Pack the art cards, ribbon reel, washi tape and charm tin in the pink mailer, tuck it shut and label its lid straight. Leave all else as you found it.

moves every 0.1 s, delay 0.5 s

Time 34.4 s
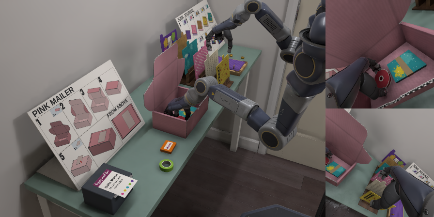C534 R561641584500600500412500548074t515502624i524591625m506591626r490541566l479539559e641642578 L514697529498600501587502451048t515487624i524424625m506425625r490457556l478459551e589658457

Lt500505500r500502506
Lr500501504
hold
L501497499r500499504l501500502
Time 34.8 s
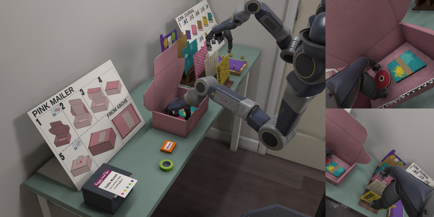C534 R561641584500600500412500548074t515502624i524591625m506591626r490541566l479539559e641642578 L514697529498600501587502451057t515491624i524419626m506420625r490457556l478459551e589658457

L501492499
L500484499
L500474499r500500502l500500502
L500466499r500501501
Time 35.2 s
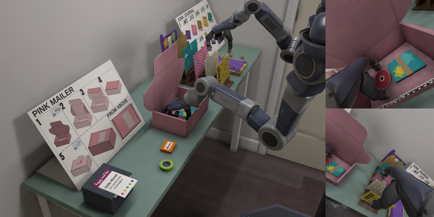C534 R561641584500600500412500548074t515502624i524591625m506591626r490541566l479539559e641642578 L514697529498600501587502451070t515496624i524411625m506411625r490459561l478461556e589658457

L501463499e497495514
L498466492l500500501
L494475480499500499500
L490484467
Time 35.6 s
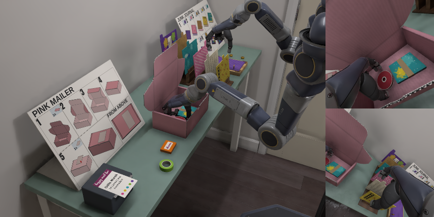C534 R561641584500600500412500548074t515502624i524591625m506591626r490541566l479539559e641642578 L514690529498600501587502451070t515496624i524411625m506411625r490459565l479461558e588658458

L488490456500500499500
L488494449500500499500
L489496448
L490500449
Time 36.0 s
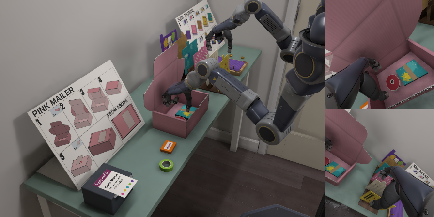C534 R561641584500600500412500548074t515502624i524591625m506591626r490541566l479539559e641642578 L513676526498600501587502451070t515496624i524411625m506411625r490460566l478461559e587657462

L491506449
L492509449
L492509449
L493509448
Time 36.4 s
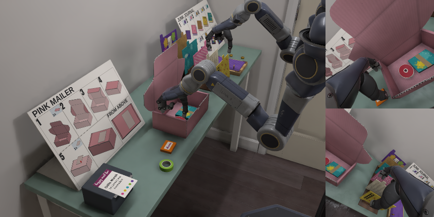C534 R561641584500600500412500548074t515502624i524591625m506591626r490541566l479539559e641642578 L507673505499600501587501451070t515496624i524411625m506411625r490460566l478461559e588659455

L494508449500500501500
L496510458
L498515474
L499516489500499500500
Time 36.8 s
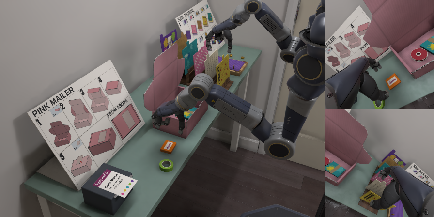C534 R561641584500600500412500548074t515502624i524591625m506591626r490541566l479539559e641642578 L503676483500600501587501451070t515496624i524411625m506411625r490460566l478461559e590661447

L500512496
L501507499
hold
hold
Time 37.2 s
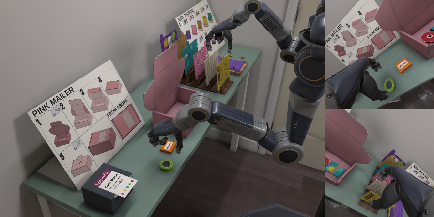C534 R561641584500600500412500548074t515502624i524591625m506591626r490541566l479539559e641642578 L501681466499600501587502451070t515496624i524411625m506411625r490460566l478461559e593661443

hold
L501507500
L501515500
L501521500
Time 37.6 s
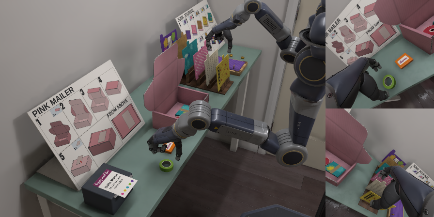C534 R561641584500600500412500548074t515502624i524591625m506591626r490541566l479539559e641642578 L500685465499600501588501452070t515496624i524411625m506411625r490460566l478461559e594661442

L501523499
L501520499
L500514500
L500507500
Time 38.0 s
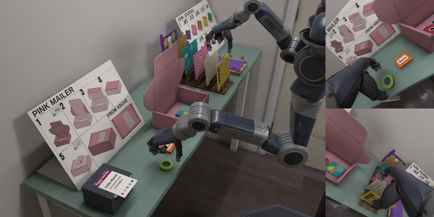C534 R561641584500600500412500548074t515502624i524591625m506591626r490541566l479539559e641642578 L500689465499600501587501452070t515496624i524411625m506411625r490460566l478461559e595661441

L501502499
hold
L501499499
Lt500495500i500504500m501504500
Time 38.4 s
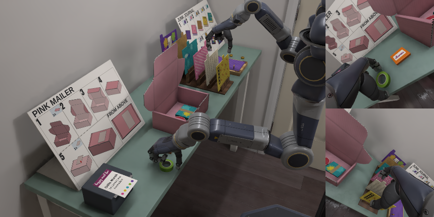C534 R561641584500600500412500548074t515502624i524591625m506591626r490541566l479539559e641642578 L500697465499600501588501452070t515496624i524411625m506411625r490460566l478461559e597662439

Lt500494500i500505500m501505500
Lt500494500
Lt500495500i500505500m500505500
Lt500495500i500505500m500505500
Li500505500m500505500
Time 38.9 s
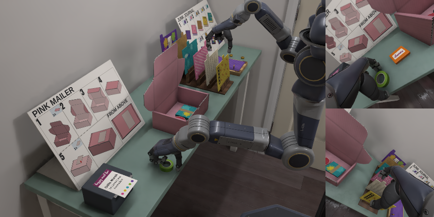C534 R561641584500600500412500548074t515502624i524591625m506591626r490541566l479539559e641642578 L501698465499600501587501452070t515496624i524411625m506411625r490460566l478461559e598662439

Lt500496500i500505500m500505500
Lt500496500i500505500m500505500
Lt500496500i500505500m500505500
Lt500496500i500505500m500505500
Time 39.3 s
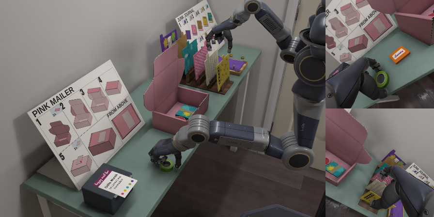C534 R561641584500600500412500548074t515502624i524591625m506591626r490541566l479539559e641642578 L501698465499600501587501452057t515489624i524417625m507417625r490460566l478461559e598662439

Lt500501500i500505500m500505500
Lt500496500i499502500m500502500
Lt501487498i499504499m500504498r500500498l501500498
Lt501478496i499507498m499506497r500500497
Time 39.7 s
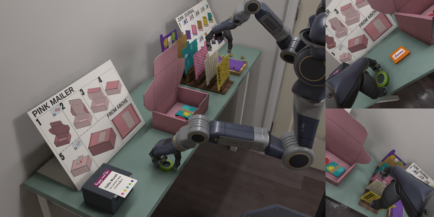C534 R561641584500600500412500548074t515502624i524591625m506591626r490541566l479539559e641642578 L501698465499600501588501452046t515484624i524423625m507423625r490460566l478461559e598662439

Lt501479496i499508498m499508497l501500497
Lt501479496i499511498m499510497r500500497
Lr500500497l501500498
L501496499t502480496l500500498
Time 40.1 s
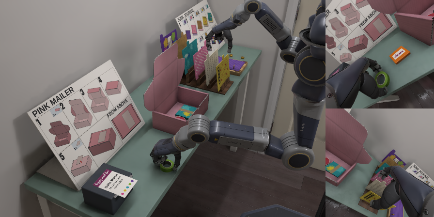C534 R561641584500600500412500548074t515502624i524591625m506591626r490541566l479539559e641642578 L501698465499600501588501452044t515485624i524427626m507426626r490460566l478461559e598662439

L501491499r500500497l500500498
L500483502
L501476507r500499497l500499498
L503474519
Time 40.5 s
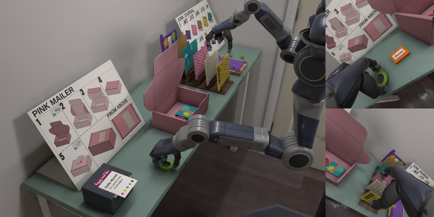C534 R561641584500600500412500548074t515502624i524591625m506591626r490541566l479539559e641642578 L501698465499600501588501452041t515482624i524426625m506426625r490460562l479461556e598662439

L506476535
L508477545500501500500r499499498l500499498
L508476548
L509476549e488497522
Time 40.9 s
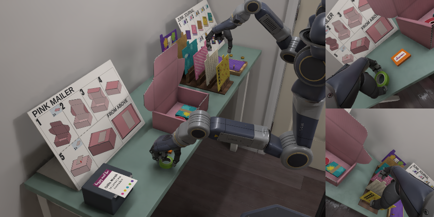C534 R561641584500600500412500548074t515502624i524591625m506591626r490541566l479539559e641642578 L501691466499600501588502452041t515482624i524427625m506426625r491460559l479460554e596662440

L510476549
L511480549r500498499l500499500
L511486550
L513492551
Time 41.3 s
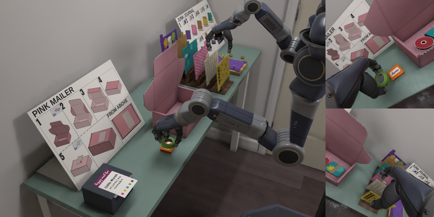C534 R561641584500600500412500548074t515502624i524591625m506591626r490541566l479539559e641642578 L504681484498600501587502451040t515482624i524427625m506426625r490458556l478459552e592661444

L514498552
L514505548
L512512540
L508522527
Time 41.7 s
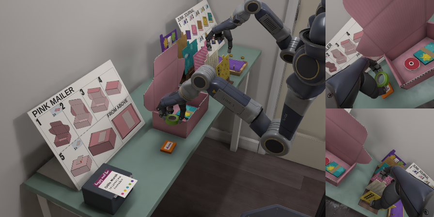C534 R561641584500600500412500548074t515502624i524591625m506591626r490541566l479539559e641642578 L508672507499600501587502451040t515482624i524427625m506426625r490457556l478458551e588659455

L504534511
L501538501
L500534497
L500525497
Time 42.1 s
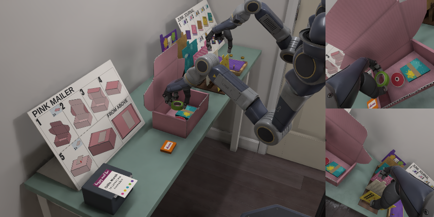C534 R561641584500600500412500548074t515502624i524591625m506591626r490541566l479539559e641642578 L514674528499600500587501451040t515482624i524427625m506426625r490457555l478458551e586656463

L501516498
L501508499
hold
hold
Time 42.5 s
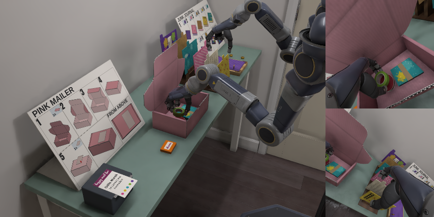C534 R561641584500600500412500548074t515502624i524591625m506591626r490541566l479539559e641642578 L515689531499600500587501451040t515482624i524427625m506426625r490457555l478458551e588658460

Lt501485498i499508499m501508499
Lt500495500i500503500m500503500
Lt500501500i500499500m500499500
Lt500502500i500498500m499498500
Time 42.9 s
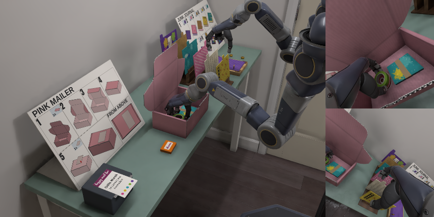C534 R561641584500600500412500548074t515502624i524591625m506591626r490541566l479539559e641642578 L515694531499600501587502451040t515482624i524427625m506426625r490457555l478458551e588658458

Lt500503500i500496500m500497500
Lt500504500i500496500m500496500
Lt500507500i500491500m500491500r500502504l501502503
Lm501490500l500501503
Lm501494500r500502507l500501504
Lt500501500m501499500r500500504l500501502
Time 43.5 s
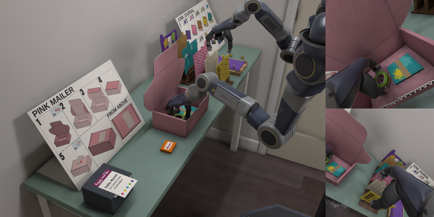C534 R561641584500600500412500548074t515502624i524591625m506591626r490541566l479539559e641642578 L515694531499600501587502451045t515484624i524425626m505424625r490457555l478458551e589658458

L500498499m500501500r500500503l501502504
L500494499r500500502
L500488499r500500502l501501503
L501479499r500500502
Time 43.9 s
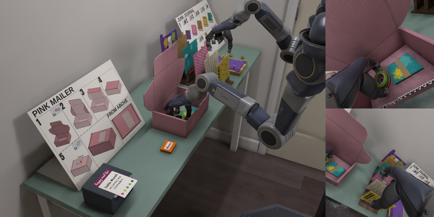C534 R561641584500600500412500548074t515502624i524591625m506591626r490541566l479539559e641642578 L515694531499600501587502451060t515490624i524416626m506415625r490459559l478459554e589658458

L501471499r500500502l500500502
L500465498e498495512
L499465494500499500500r500501501
L496474482500498500500
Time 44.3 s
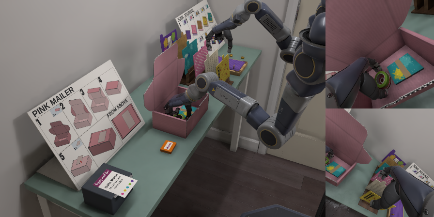C534 R561641584500600500412500548074t515502624i524591625m506591626r490541566l479539559e641642578 L515693531499600501587502451061t515491624i524415626m506415625r490459563l479461558e588658459

L493484468500498501500
L491490457500498501500
L489493452500497500500
L487500451500497499500
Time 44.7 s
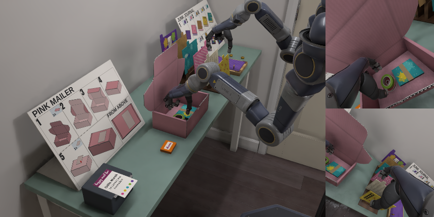C534 R561641584500600500412500548074t515502624i524591625m506591626r490541566l479539559e641642578 L515680530498600501587502451061t515491624i524415626m506415625r490459566l479461560e588656462

L486508452500497500500
L486515454500497500500
L487518459500497499500
L492519473
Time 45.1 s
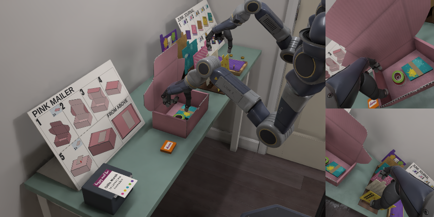C534 R561641584500600500412500548074t515502624i524591625m506591626r490541566l479539559e641642578 L511673516497600501589503454061t515491624i524415626m506415625r490460566l478461560e588658456

L497519487500499500500
L500515496
L500509499
hold
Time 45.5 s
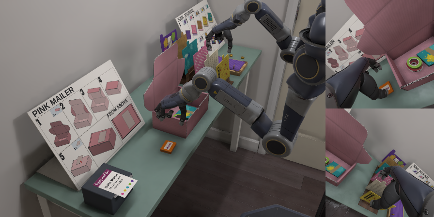C534 R561641584500600500412500548074t515502624i524591625m506591626r490541566l479539559e641642578 L505677496498600501591502458061t515491624i524415626m506415625r490460566l478461560e591660449

L501501499
hold
hold
L501506499
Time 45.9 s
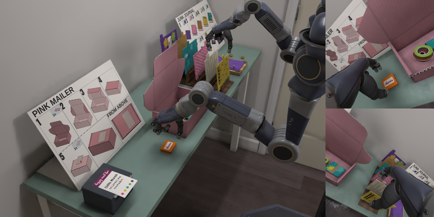C534 R561641584500600500412500548074t515502624i524591625m506591626r490541566l479539559e641642578 L503684490498600501591502460061t515491624i524415626m506415625r490460566l478461560e592661446

L501514499
L500521499
L500524499
L501521499
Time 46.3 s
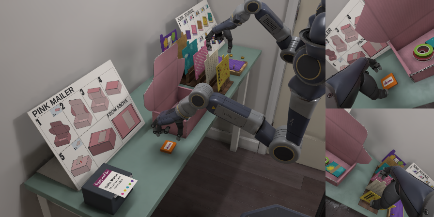C534 R561641584500600500412500548074t515502624i524591625m506591626r490541566l479539559e641642578 L503685490498600501591502460061t515491624i524415626m506415625r490460566l478461560e593661445

L501514499
L501506499
hold
hold
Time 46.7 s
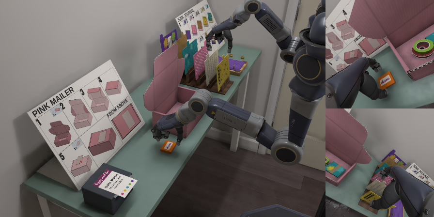C534 R561641584500600500412500548074t515502624i524591625m506591626r490541566l479539559e641642578 L503694490499600501591502460061t515491624i524415626m506415625r490460566l478461560e594661443

hold
Lt500495500i499505500m500505500
hold
Li500505500m500505500
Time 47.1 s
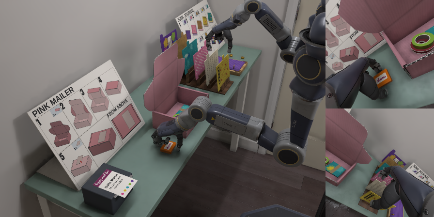C534 R561641584500600500412500548074t515502624i524591625m506591626r490541566l479539559e641642578 L503698490498600501591502460061t515491624i524415626m506415625r490460566l478461560e595661442

Lt500496500i500505500m500505500
Lt500496500i500505500m500505500
Lt500496500i500505500m500505500
Lt500496500i500505500m500505500
Lt500496500i500506500m500505500
Lt500497500i500502500m500501500
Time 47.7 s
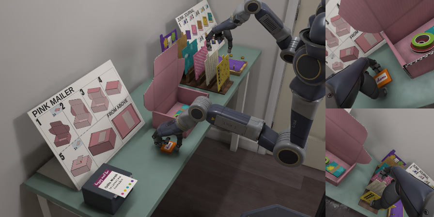C534 R561641584500600500412500548074t515502624i524591625m506591626r490541566l479539559e641642578 L503698490498600501591502460051t515486624i524420626m506420625r490460566l478461560e595661442

Lt501489498i499504499m500504499r500500498l500499498
Lt502481496i499507498m500507497r500500497l501500497
Lt502479496i499509498m500509497l501499497
Lt502479496i499512498m500511497r500500497l501499497
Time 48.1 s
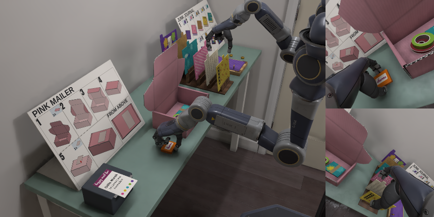C534 R561641584500600500412500548074t515502624i524591625m506591626r490541566l479539559e641642578 L503698490498600501591502460043t515483625i524426626m506426625r490460566l478461560e595661442

Lt501480496r500500497
Ll500500498
L500495500r500500497l500500498
L500489500
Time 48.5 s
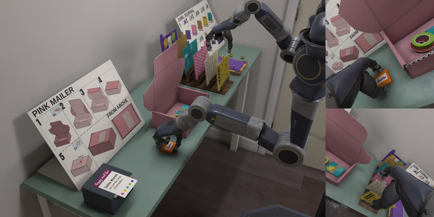C534 R561641584500600500412500548074t515502624i524591625m506591626r490541566l479539559e641642578 L503698490498600501591502460040t515481624i524426625m506426625r490460563l479461557e595661442

L501479501t502479495m499510497r500499497l500499498
L501470504
L502464513499501499500r500499498l500499498
L503461522499502499500
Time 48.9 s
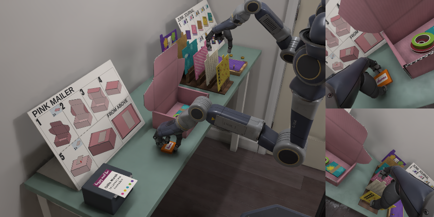C534 R561641584500600500412500548074t515502624i524591625m506591626r490541566l479539559e641642578 L503697490498600501591502460040t515482624i524427626m507427625r490460560l479460555e595661442

L504462526500502499500e485494528
L506467527500502499500r499499499l500499499
L510479532
L514490538500502500500
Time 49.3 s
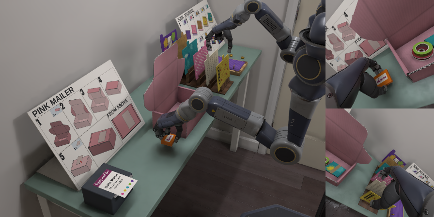C534 R561641584500600500412500548074t515502624i524591625m506591626r490541566l479539559e641642578 L503685493499600501591501459040t515481624i524427626m506427625r490459558l478459553e592661446

L518498543
L520501546500502500500
L520502546500502501500
L520503546501502501500
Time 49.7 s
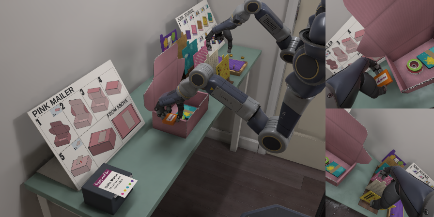C534 R561641584500600500412500548074t515502624i524591625m506591626r490541566l479539559e641642578 L506672506500600500590500457040t515481624i524427626m506427625r490458556l478458551e587658457

L521503545501502501500
L521504543501502501500
L516510534
L511519522
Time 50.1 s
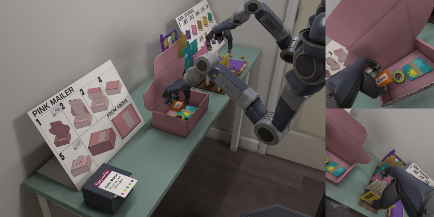C534 R561641584500600500412500548074t515502624i524591625m506591626r490541566l479539559e641642578 L514672526499600500589501454040t515481624i524427626m506427625r490458556l478458551e586656463

L506530510
L501536501
L500533498
L500525498e504502496
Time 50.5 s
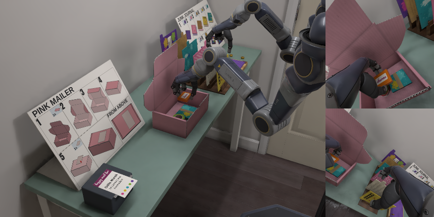C534 R561641584500600500412500548074t515502624i524591625m506591626r490541566l479539559e641642578 L523675544498600501588502452040t515481624i524427626m506427625r490458556l478458551e587653470

L500515498
L501509499500501500500
Lt501479496r500499499
hold
